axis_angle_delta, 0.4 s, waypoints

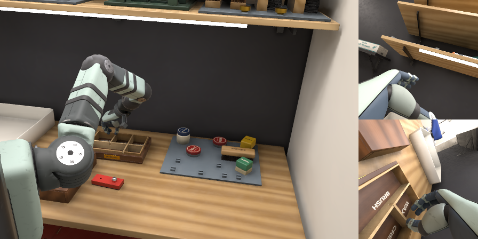R 547 -428 865, 25 -17 -95, 65 76 4, 16, tips 13 25 104, 20 54 105, 5 53 105, -9 34 55. L 541 140 1187, 17 -97 -14, -91 -10 -41, 81, tips 13 10 103, 18 -89 104, 3 -89 105, -11 -90 102. Base. Camera -624 -150 1496, 81 -40 -43, -42 -91 4

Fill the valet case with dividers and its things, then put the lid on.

right position: 0.0 0.0 2.0; gripper: 1.6; thumb: 0.0 0.0 0.0; index: 0.0 0.1 0.0; middle: 0.0 0.0 0.0; ring: 0.0 0.0 0.0
left position: 0.0 0.0 0.0
base: 0.0 0.0 0.0
